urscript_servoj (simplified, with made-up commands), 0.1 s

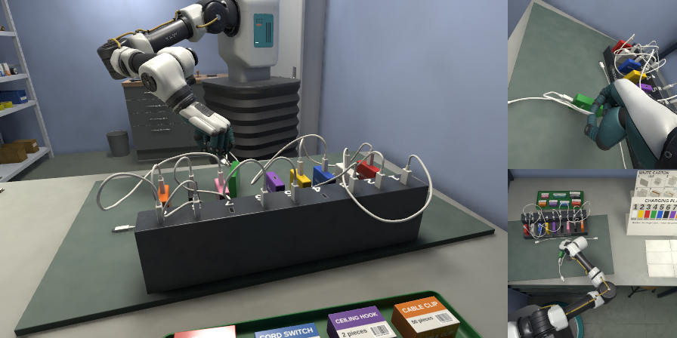R joints -5 70 109 89 -59 -27, 406 -393 98, -5 6 -100, 75 66 0, 0, tips 18 38 106, 19 51 108, 7 45 63, -10 43 56, -22 42 51. Torso joints 386. Base. Camera 1016 -700 347, -76 52 -39, 57 82 -2
servoj([-0.0864, 1.2168, 1.9022, 1.5554, -1.0293, -0.4775])
rq_move(255)
set_thumb([0.018, 0.038, 0.106])
set_index([0.019, 0.051, 0.108])
set_middle([0.007, 0.045, 0.063])
set_ring([-0.010, 0.043, 0.056])
set_little([-0.022, 0.042, 0.051])
set_torso([0.386])
set_base([0.000, 0.000, 0.0000])

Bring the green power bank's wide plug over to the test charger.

servoj([-0.0569, 1.1772, 1.8336, 1.5966, -1.0940, -0.6174])
rq_move(254)
set_thumb([0.019, 0.046, 0.103])
set_index([0.021, 0.043, 0.104])
set_middle([0.007, 0.045, 0.064])
set_base([0.000, 0.000, -0.0005])
